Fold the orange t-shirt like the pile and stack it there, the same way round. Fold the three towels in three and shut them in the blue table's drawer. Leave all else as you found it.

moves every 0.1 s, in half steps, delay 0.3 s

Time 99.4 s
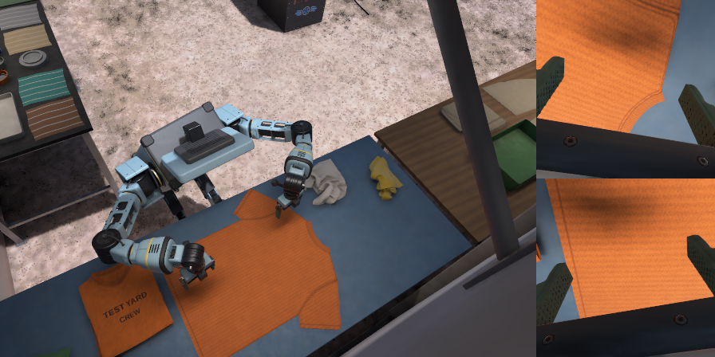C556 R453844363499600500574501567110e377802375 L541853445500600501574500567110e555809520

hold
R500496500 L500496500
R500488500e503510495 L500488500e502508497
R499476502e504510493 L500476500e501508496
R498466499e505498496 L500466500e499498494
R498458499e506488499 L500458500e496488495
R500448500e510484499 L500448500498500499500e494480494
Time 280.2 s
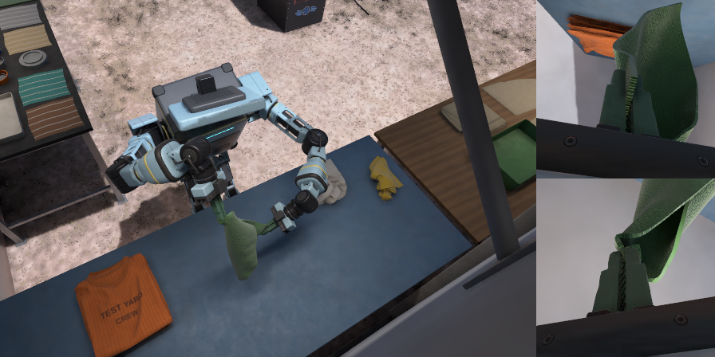C556 R479743374533579447548534581003e398745412 L512824403425556465543500410003e567796499

R495524497523526487500 L531490515505498489500
R497524498522526485500 L532490514505498489500
R495528497522528485500 L532490514507498490500
R497528498523528487500 L533488515507496490500
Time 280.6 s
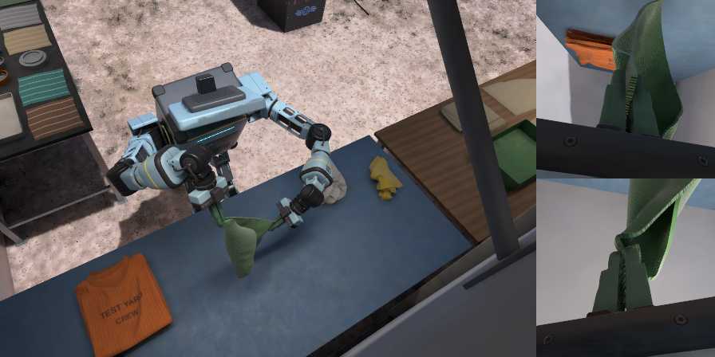C556 R477748374531583454565517574003e398747411 L518823406430562465545500411003e570792502

R497526498523528487500e496508495 L533488515505496489500
R498528499522528488500 L532488514505498489500
R497528501524528489500 L531490515507498490500
R497530498525528490500 L532488514507498490500
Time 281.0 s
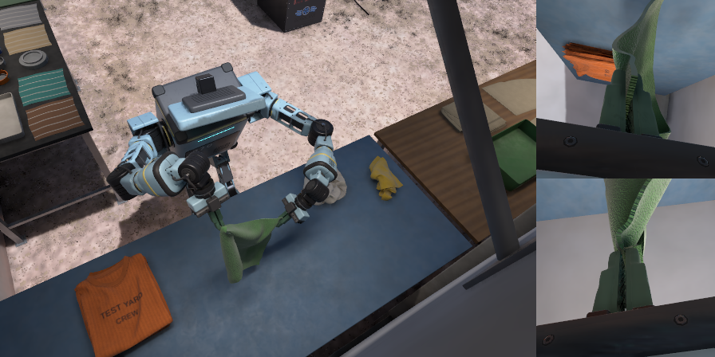C556 R477754373531587462579498561003e398750409 L525821410435569467546500411003e571788504

R497530498524528489500 L532488514505498489500e505474511
R498532499523528491500 L532488514505498489500
R500532500523528491500 L531486515507498490500
R500532500524528489500 L531486515508498488500
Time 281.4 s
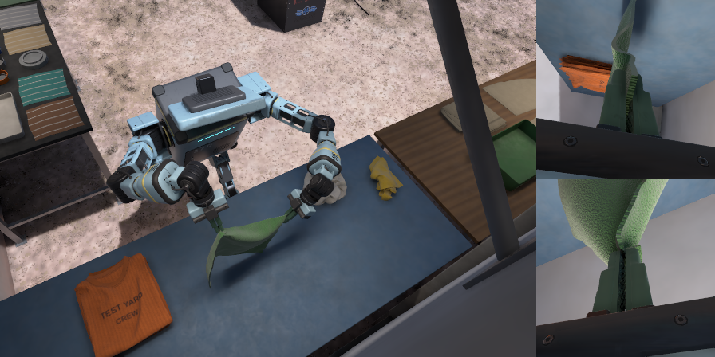C556 R476760373531591472590482541003e398753408 L532818413442575469547500412003e573784507

R500532500524528489500 L530484513506498487500
R500534500525528490500 L530482513505498489500
R502536501525528490500 L530484513507498490500
R503538499523530491500 L530482513507498490500
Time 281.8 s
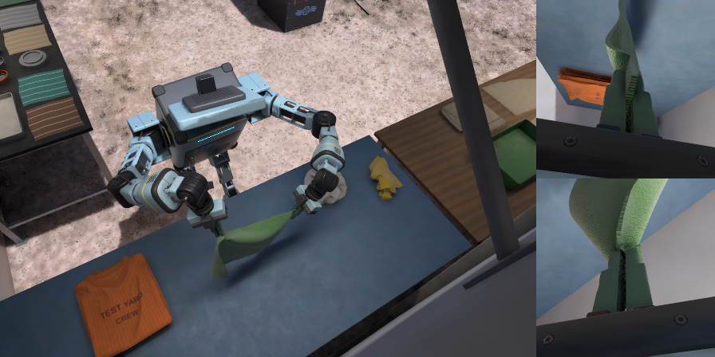C556 R476767373533593481594470517003e397758406 L539815416448581472548501413003e573780508

R502538501525528495500e493520493 L530482513506498487500
R502540501527526499500e498514496 L530480513507496486500
R505542503527526499500 L530478513509496487500
R507546504527526499500 L530480513509498487500
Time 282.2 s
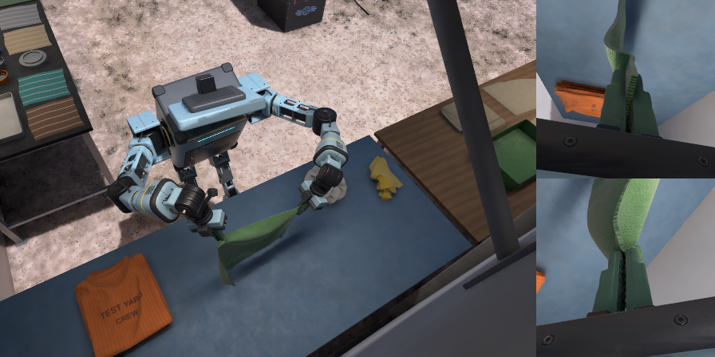C556 R476775373536593490593463490003e395763404 L546811419455586475549500413003e573776509

R507546504529526500500 L530476513507498486500e493470503
R508548505528526501500 L530474513509498487500
R511550505528526501500 L528472511509496487500
R511550505528526501500 L528476511509496487500
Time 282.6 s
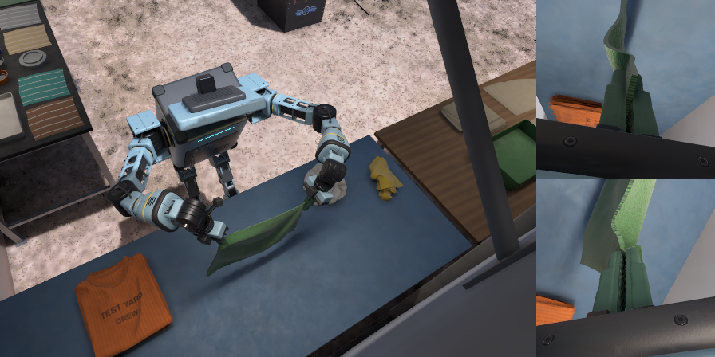C556 R477784374536593502588467466003e395767403 L552807422465591479551500414003e572771509

R509540504522522500500 L523478508505498489500
R505528503514514500500 L517484507504500493500
R502514501507508500500 L509490504
L503496502501498498500
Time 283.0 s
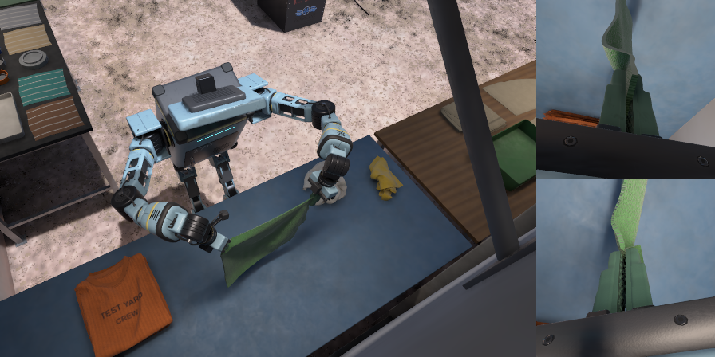C556 R479795375537592515579478443003e397773402 L559801425475596485553500415003e570765509

hold
hold
hold
hold
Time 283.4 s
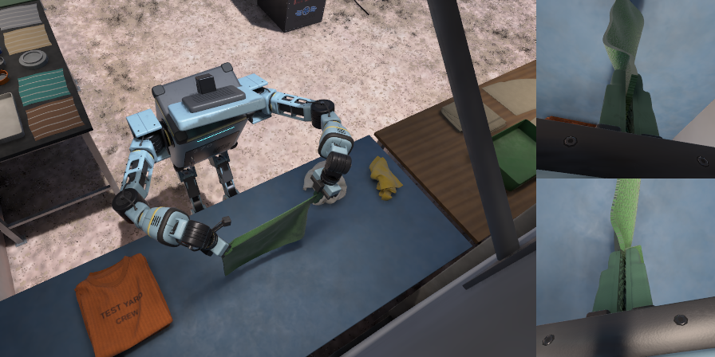C556 R480799375538590519575482436003e396776401 L561799425478597487553500415003e569763508

hold
L500500500
hold
hold
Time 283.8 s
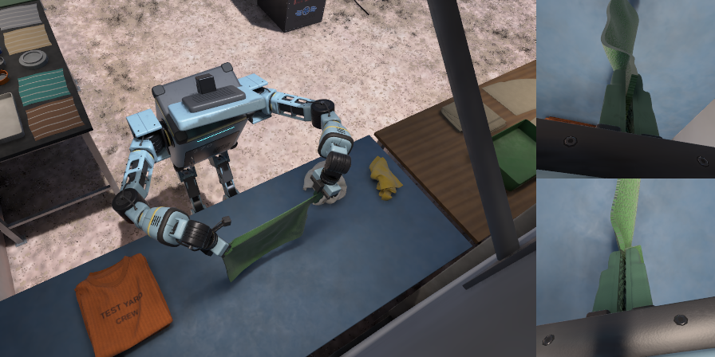C556 R480799375538590519575482437003e396776401 L561799425478597487553500415003e569763508

hold
hold
hold
hold
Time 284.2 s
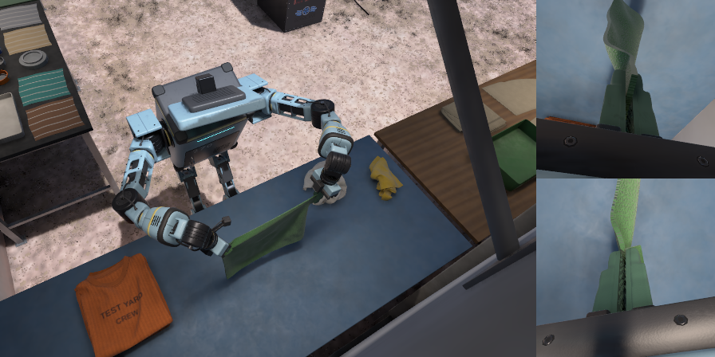C556 R480799375538590519575481437003e396776401 L561799425478597487553500415003e569764508

hold
hold
hold
hold
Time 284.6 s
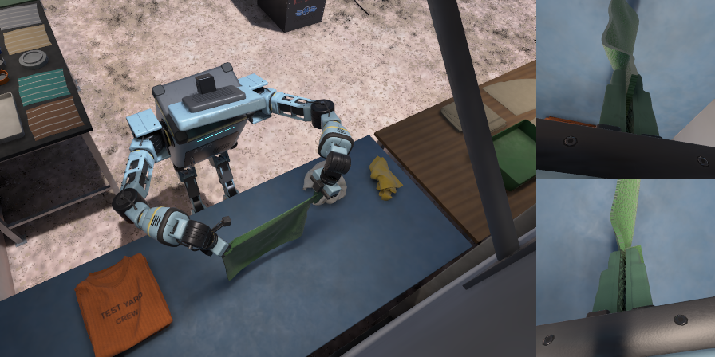C556 R480799375538590519575481437003e396776401 L561799425478597487553500415003e569764508

hold
hold
hold
hold
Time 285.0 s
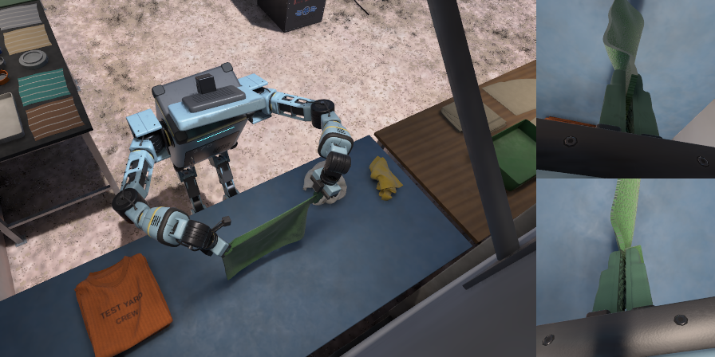C556 R480799375538590519575481437003e396776401 L561799425478597487553500415003e569764508

hold
hold
hold
hold
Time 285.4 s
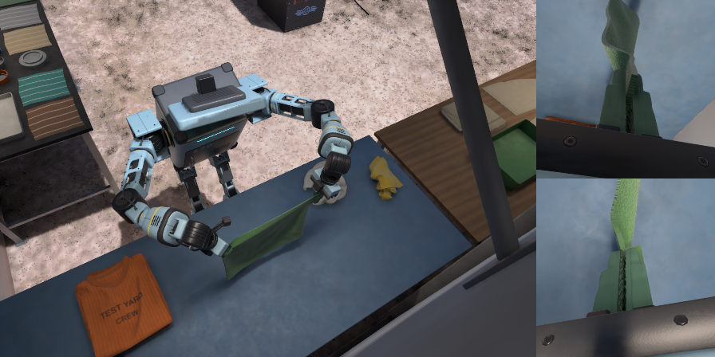C556 R480799375538590519575481437003e396776401 L561799425478597487553500415003e569764508

hold
hold
hold
hold
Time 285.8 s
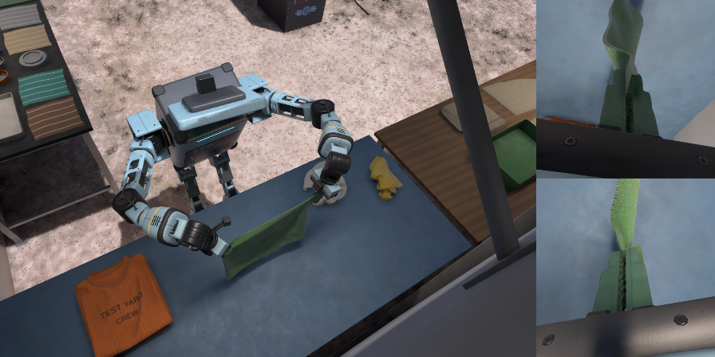C556 R480799375538590519575481437003e396776401 L561799425478597487553500415003e569764508

hold
hold
hold
hold
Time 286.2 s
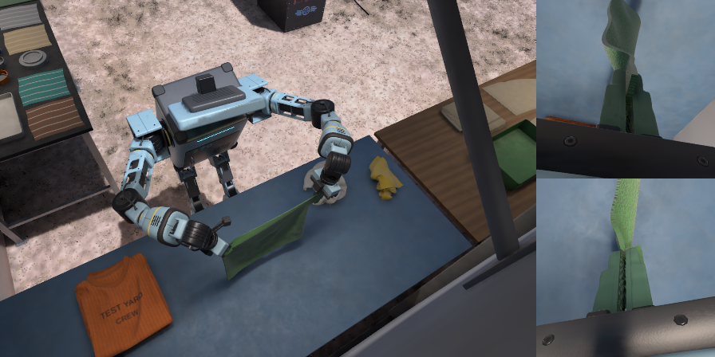C556 R480799375538590519575481437003e396776401 L561799425478597487553500415003e569764508

hold
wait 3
R504510491502502501500 L507510493
R510522481 L514520483
R514538471502502501500 L518536473
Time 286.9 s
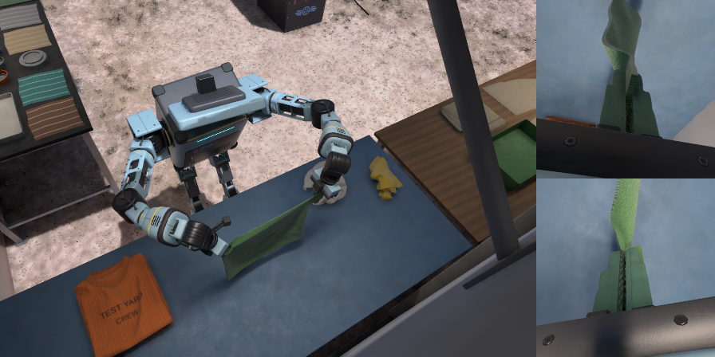C556 R480799375538590519575481437003e396776401 L561799425478597487553500415003e569764508

R514550468501504503500 L520548470
R511560476501506503500 L517558478e495524485
R503560488502506501500 L510560492e506522499
R494560506502506501500 L497560508e518526517
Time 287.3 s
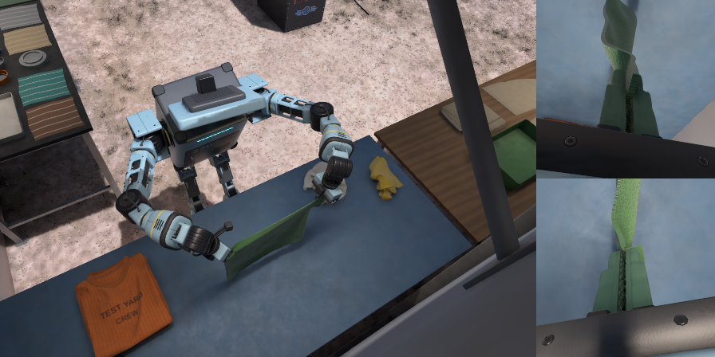C556 R482803372538590520575482436003e400778401 L563803422478597487553501415003e568766505

R484558521 L489560524e527522532
R477552531502506501500 L482552534498500499500e531522540
R475546538500506500500e444520501 L478544541498500499500e532516545
R470542545499506502500 L475540546499498497500
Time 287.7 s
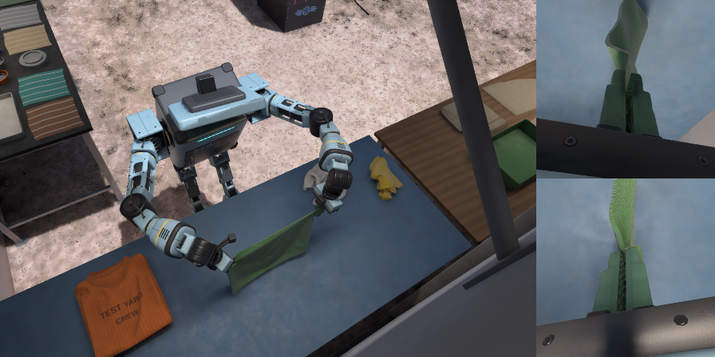C556 R484816369538590519572484433003e400784401 L564817420478597487553500415003e569771504

R469534547 L473532549498498496500
R468534548500504500500 L470534552501498496500
R468530548498504499500 L470532552501500496500
R468532548497504501500 L470532550499500497500
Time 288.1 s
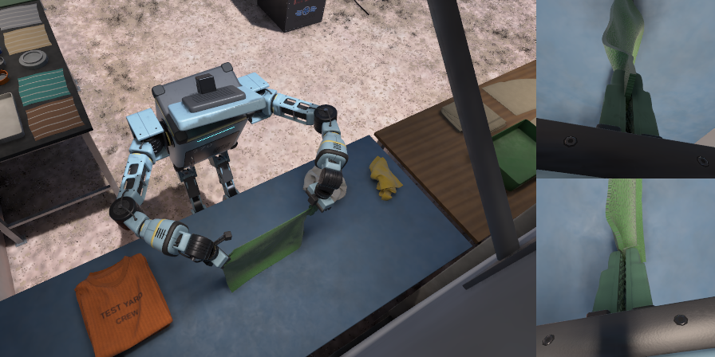C556 R479827377539591518570484431003e389789401 L560827428480597486553499415003e575775513

R468536548499504502500 L471534548498498499500e515506539
R470538550502504501500 L473538549498498499500e514506538
R471538548 L473536549e511508534
R470538545500504500500 L473538549499500497500
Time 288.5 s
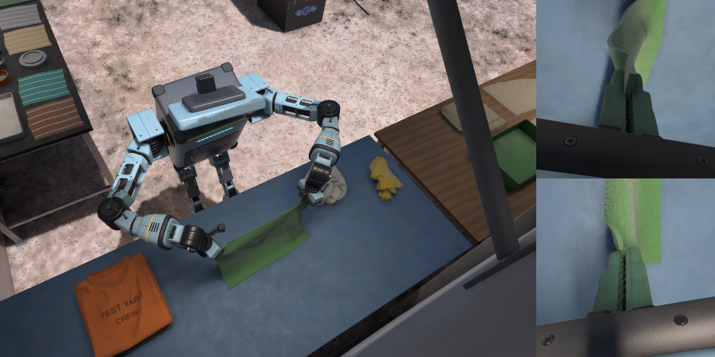C556 R472834388540591515568482429003e377793403 L553834438483597485553496415003e579777522

R470538545 L471538548
R470540545 L473540549498498499500
R472542546502502501500 L474540547498498499500
R472542546502504501500e470506513 L473542545499500497500
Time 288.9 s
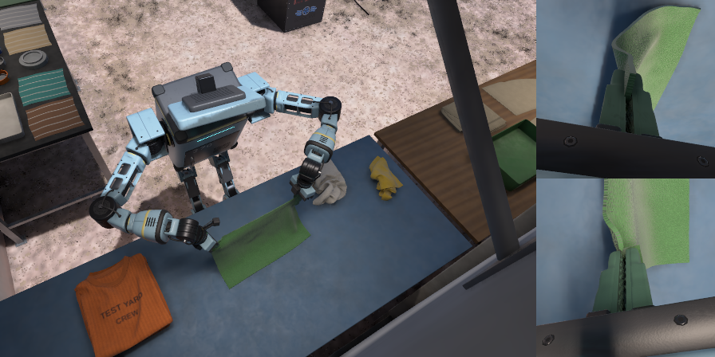C556 R465843399540590514566482427003e366797406 L546843449485598484554494416003e582780530

R471542543499504502500 L474542543498500496500
R473544542499504502500 L476544544498498496500
R473546542500504500500 L474544543498498496500e503512517
R474546540500504500500 L474546543
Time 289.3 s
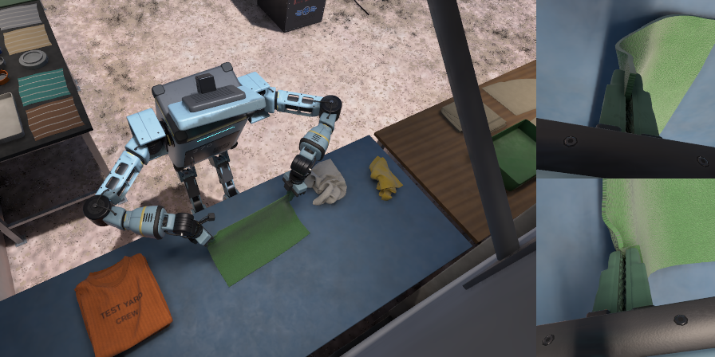C556 R460851407540590515566483426003e361799408 L541851458487598483554493416003e583783535

R474546540 L475544541499500497500
R474546543499502502500 L478544541499500497500
R474544540497502501500 L476544540498498496500
R474546540497502501500 L475544541497498498500
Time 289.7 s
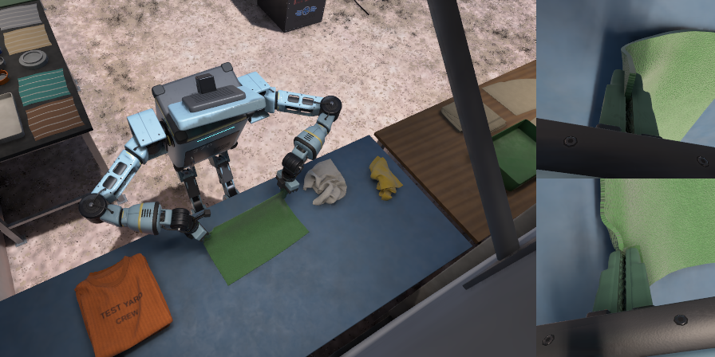C556 R454861416541590513564482425003e355801411 L535861467489598482554491416003e584786538

R475544538498502499500 L476544540497500498500
R479534532498502499500 L482536531497500498500
R486524522 L487524523
R492514512 L494512513498498499500
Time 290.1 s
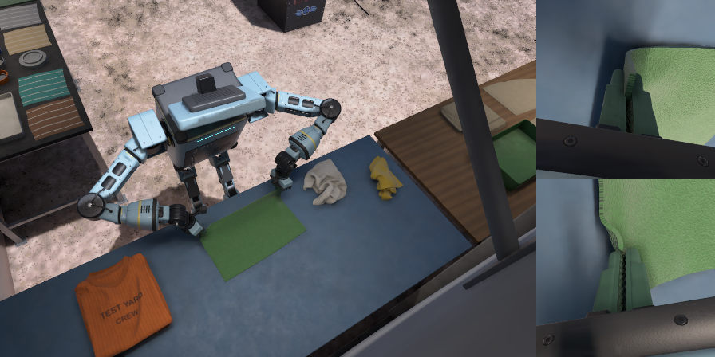C556 R449871425540591512563481425003e351805415 L530870476492598481554489417003e584792540

hold
hold
hold
R497500501502500501537 L499500504502502501537
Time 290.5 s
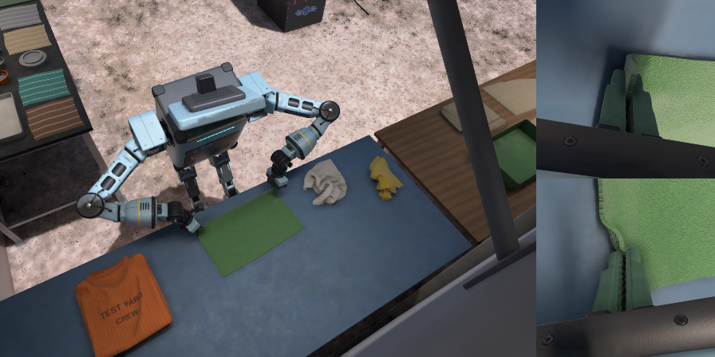C556 R445876430541590511562480424003e348807417 L527876481493598480554487417003e584796542

R494500506505498503500 L497500508505502503500
R491500513508498505500 L493500514510502507500e499492494
R488500518511498509500 L488498518514502507500e500488488
R486498522511498512500e507492493 L488498521516502505500
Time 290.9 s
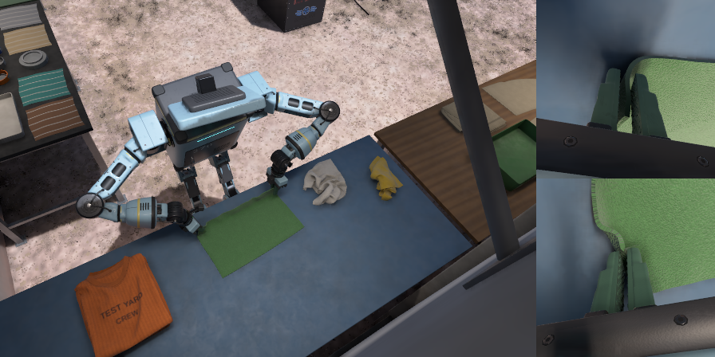C556 R445876431541591512563482424013e348807417 L527876482492598481554488417019e584796542

R483496522511496512500 L489498524516504505500
R485494523512496510500 L488498526516504505500
R483496522512496510500 L488498526514502507500
R487494516509498508500 L491496521511502505500
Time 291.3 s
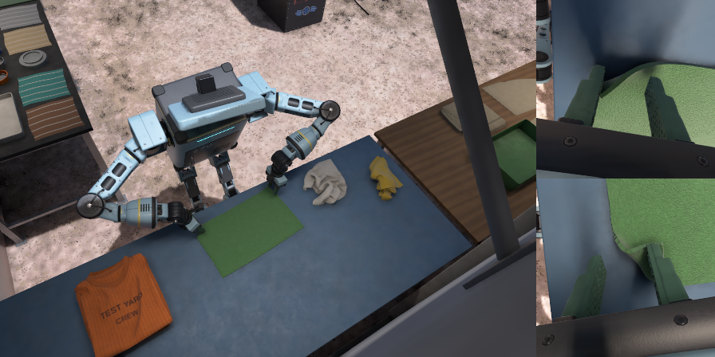C556 R442876434534592519565492425040e349806416 L524876485487599491553499415040e584794540

R491496513506498506500 L495496516508502503500
hold
R499498502
hold
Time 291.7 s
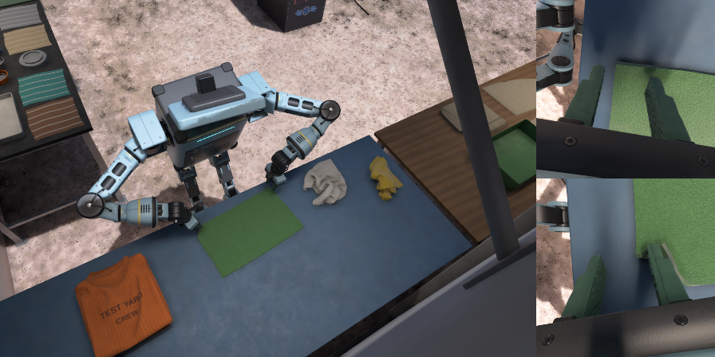C556 R439875438527593527567502426040e349805416 L522875491483599500551509415040e584793540

R500500500
R498500503502500501500
R488498514504498505500 L499492502503498499500
R482492524504494508500 L498484503503494499500
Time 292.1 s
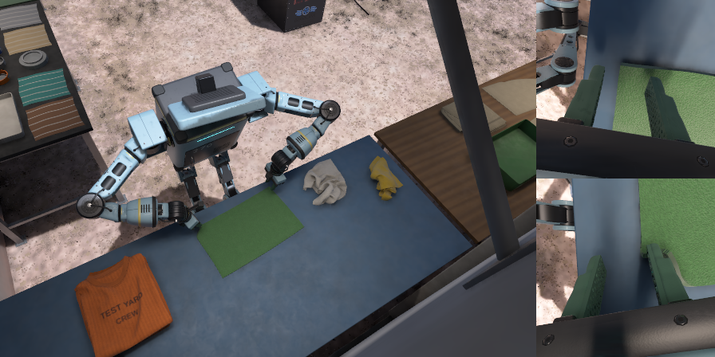C556 R438875439526593527567503426040e350805416 L522875491483599501551510415040e584793540

R481482521500486507500 L499470502504486498500
R488472511494478506500 L503460502505478496500
R494462498486474503500 L509456501504472493500
R500456488484472499500 L512456500504470491500
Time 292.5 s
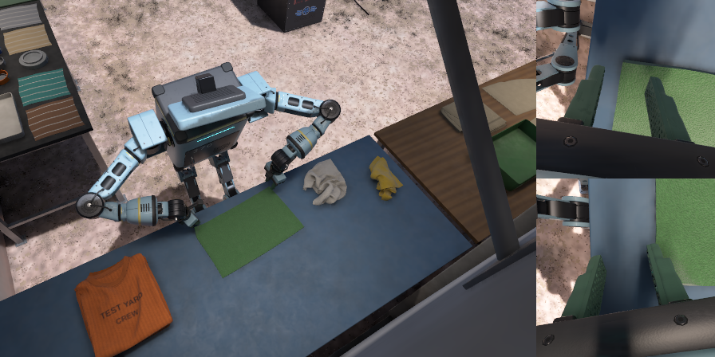C556 R436873442521593530570507429040e349805416 L522873491483599502554511416040e584793540

R503452485482470498500 L513456499504470491500
R502450482482470498500 L514458497503470492500
R504448479482472498500 L515458495503470492500
R506450480481472500500e516472487 L515458495503470492500e502472501
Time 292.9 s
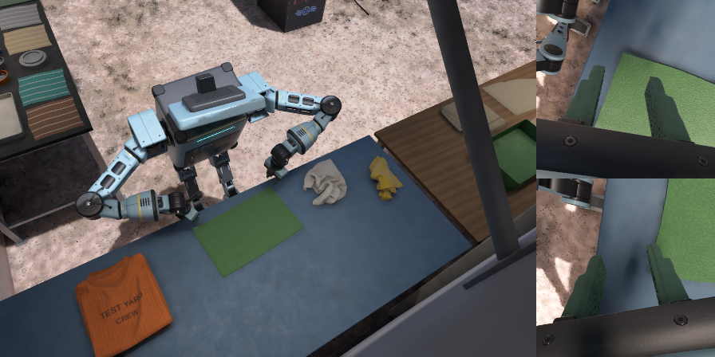C556 R435865441515596524582501443040e351802414 L524863492488599502571510430040e584788541

R508454484484472499500 L512460496503470492500
R509456487488470500500 L511462495502470494500
R509458489492468502500 L507462493502470497500
R509460489493468503500 L505460492501470498500
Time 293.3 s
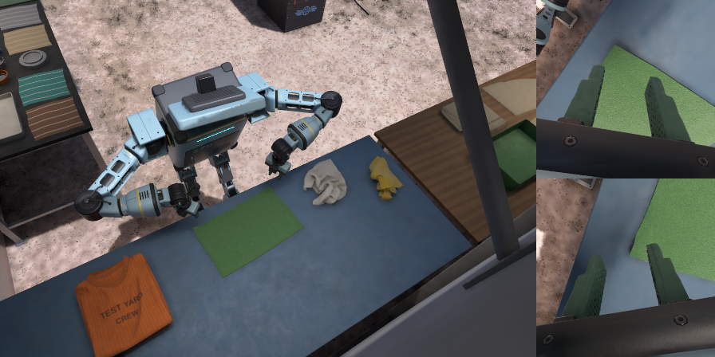C556 R436854437513598513593493463040e353797412 L527854491494600502585506448040e584783542

R508460488496468502500 L505462492501472498500
R508460488498468503500 L505462492501472498500
R509462489495466504500 L504464491501470498500
R509464489495466504500 L505464489502470497500
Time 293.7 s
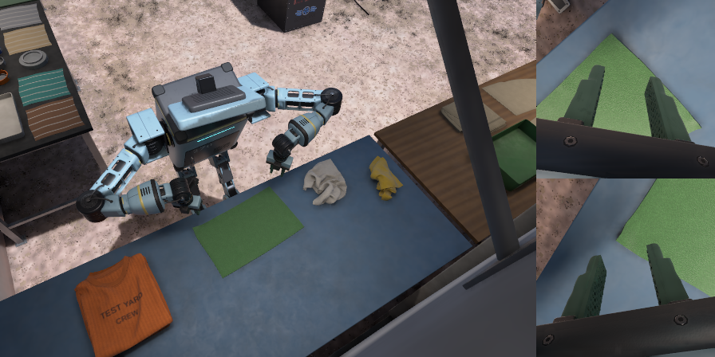C556 R438845435509599510599492487040e357793409 L528845489496600502595504469040e584779543

R509464489496466502500 L505464489501470498500e494474494
R508464488496468502500 L503464488501470498500
R509466487495468504500 L503464488501470498500
R510466488495466504500e525478490 L502466487501472498500
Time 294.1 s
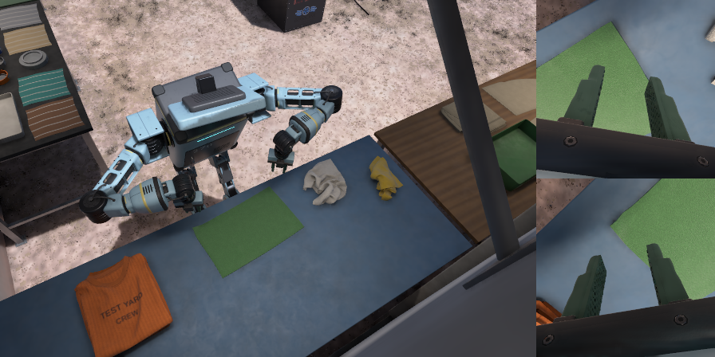C556 R439837432504600508599494512040e362789407 L530837487497600503600503491040e584775542

R510468488496466502500e523476494 L500468486501472498500
R509470489496468502500 L500468486501472498500
R508476491496476502500 L500474488501476498500
R507482493498482503500 L501482491501484498500
